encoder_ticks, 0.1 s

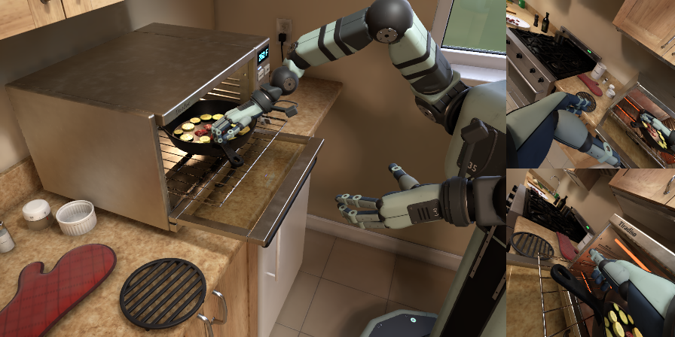R joints 139 -5 -46 104 -52 15 1, 580 -330 1106, 30 14 -94, 95 -6 29, 0, tips 54 80 67, 19 68 89, 4 70 93, -11 66 89. L joints 145 56 53 118 19 -10 34, 496 79 1252, 0 -96 -27, -94 -9 32, 81, tips 13 10 103, 18 -89 104, 3 -89 105, -11 -90 102. Torso joints 766. Camera 831 470 1621, -29 -77 -57, -93 36 -1
3632,1994,1524,3236,1458,2218,2059,0,54,80,67,19,68,89,4,70,93,-11,66,89,3701,2687,2650,3395,2268,1930,2434,81,13,10,103,18,-89,104,3,-89,105,-11,-90,102,766

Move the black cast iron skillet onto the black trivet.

3592,2021,1542,3209,1462,2239,2053,0,55,80,67,19,68,88,4,70,93,-11,66,89,3702,2688,2650,3396,2269,1930,2433,81,13,10,103,18,-89,104,3,-89,105,-11,-90,102,766
